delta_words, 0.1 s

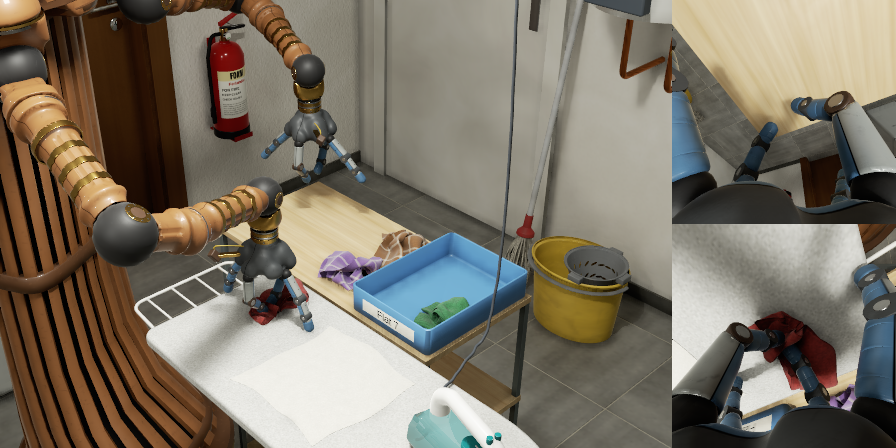R -178 1227 1688, -3 100 1, 60 1 80, 1, tips 0 -12 175, 116 0 177, 1 8 172, -117 0 177. L -86 1145 2160, 0 100 0, -50 0 -87, 34, tips 0 27 179, 146 0 157, 0 -27 179, -146 0 158. Base. Camera 2124, -1 52 86, 100 2 0

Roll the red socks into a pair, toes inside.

R up 3 away 1 tipaway 0 close 1t500516490i500500500m499480486r501500500 L right 0 tipaway 0 open 1i500500500m500500500r500500500 B500500500
